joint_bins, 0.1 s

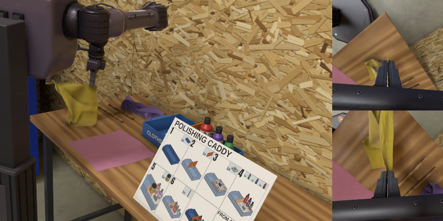R joints 89 21 -102 98 -71 0 59, 438 -13 177, -1 11 -99, 95 30 2, 2. L joints 90 56 -105 124 -68 -9 83, 383 169 177, 6 -14 -99, 95 30 2, 2. Torso joints 880. Base. Camera -1156 -913 846, 87 30 -39, 36 -93 8

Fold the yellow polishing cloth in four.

140 132 122 142 131 131 150 2 134 128 130 128 124 135 117 2 127 128 128 128
